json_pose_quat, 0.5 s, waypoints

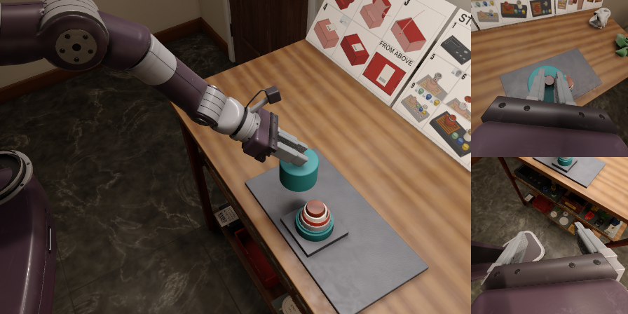R 265 -226 222, 41 60 -68, 88 -47 11, 94. L 610 213 191, 76 -24 -60, -30 -95 0, 21. Camera 419 -311 832, 7 65 -76, 98 -20 -8
{"right": {"position": [0.265, -0.226, 0.222], "rotation": [0.159, -0.776, -0.491, -0.363], "gripper": 0.094}, "left": {"position": [0.610, 0.213, 0.191], "rotation": [0.067, 0.885, -0.136, 0.441], "gripper": 0.021}}

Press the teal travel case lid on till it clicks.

{"right": {"position": [0.265, -0.227, 0.222], "rotation": [0.159, -0.776, -0.491, -0.364]}, "left": {"position": [0.626, 0.139, 0.188], "rotation": [0.098, 0.876, -0.186, 0.434], "gripper": 0.013}}
